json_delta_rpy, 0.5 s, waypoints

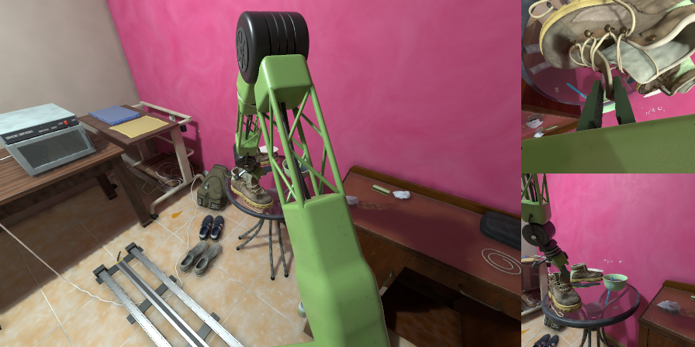R 861 121 146, 45 -24 -86, 70 69 17, 18. Base. Camera 27 186 793, 80 -8 -60, -10 -99 0

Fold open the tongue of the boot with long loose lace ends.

{"arm": {"position": {"x": 1.1, "y": 0.3, "z": 0.3}, "rotation": {"roll": 0.8, "pitch": -0.9, "yaw": 0.0}, "grip": 0.00}, "base": {"forward": 0.0, "left": 0.1, "turn_left": 0.0}}
